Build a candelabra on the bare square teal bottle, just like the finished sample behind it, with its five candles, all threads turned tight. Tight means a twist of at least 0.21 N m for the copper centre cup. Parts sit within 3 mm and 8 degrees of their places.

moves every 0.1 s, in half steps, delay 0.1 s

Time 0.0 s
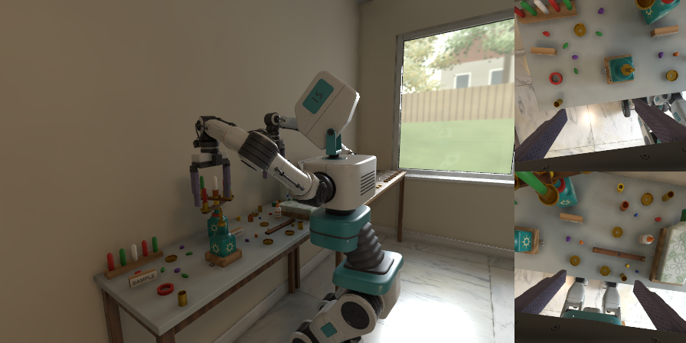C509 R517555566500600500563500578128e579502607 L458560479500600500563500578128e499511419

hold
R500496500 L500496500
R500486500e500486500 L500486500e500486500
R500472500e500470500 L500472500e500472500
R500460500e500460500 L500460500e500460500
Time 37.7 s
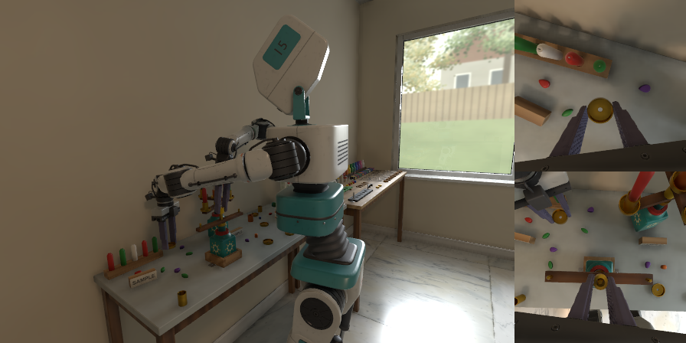C509 R459578505485598515571500571023e503498561 L404613507500600500526500597047e441534443

hold
R500512500
R500526500
R500532500
R500530500
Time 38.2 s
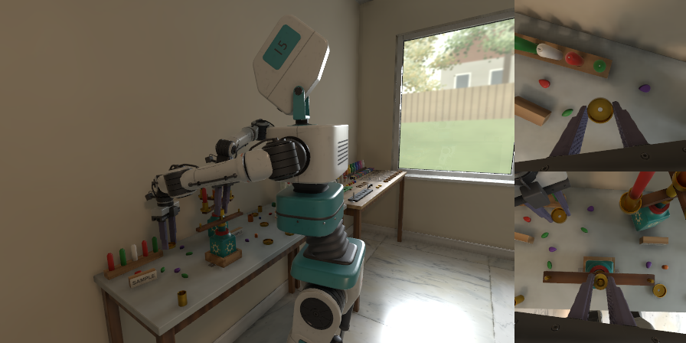C509 R459580505485598515571500571023e502500561 L404613507500600500526500597047e441534443

R500518500
hold
R500502500
hold
R500502500500500500516
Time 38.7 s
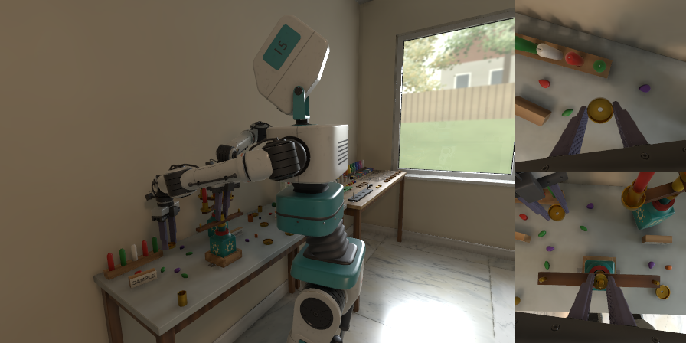C509 R459584505485598515571500571023e502502561 L404613507500600500526500597047e441534443

hold
R500500500
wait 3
R500500500
hold
hold
R500480500
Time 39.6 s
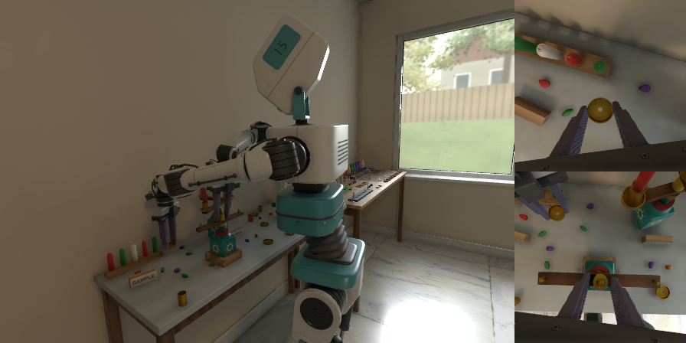C509 R459585505485598515571500571039e502502561 L404613507500600500526500597047e441534443

R502460501
R504462505498502499500
R512472513498508499500
R524472528499518497500
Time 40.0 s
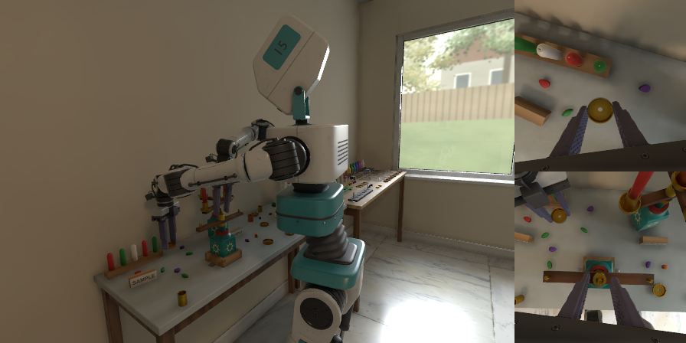C509 R460578505485598514571501570039e503499562 L404613507500600500526500597047e441534443

R538468544501526498500
R549468559498532499500
R556470567498534499500e551474558
R559476570499536497500
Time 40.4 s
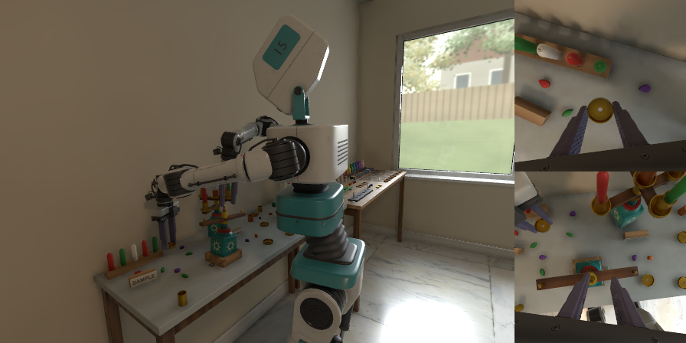C509 R467572514488598516583501556039e509495570 L404613507500600500526500597047e441534443

R559480570497538496500
R559486570497538496500
R559490570498536499500
R559494570498536499500
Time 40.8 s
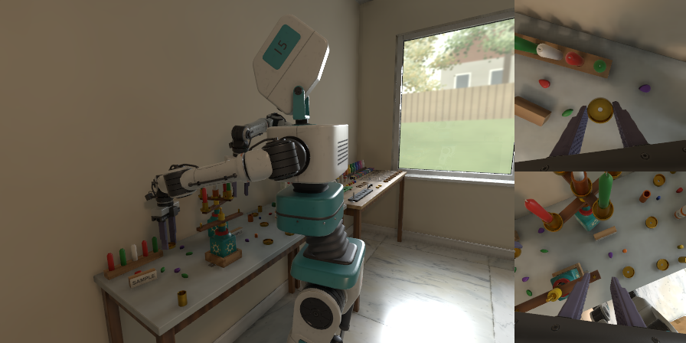C509 R480567530494599516595501531039e522492583 L404613507500600500526500597047e441533443

R558496572499536497500e577500548
R558500572499536497500
R558502572498536499500
R558506572498536499500
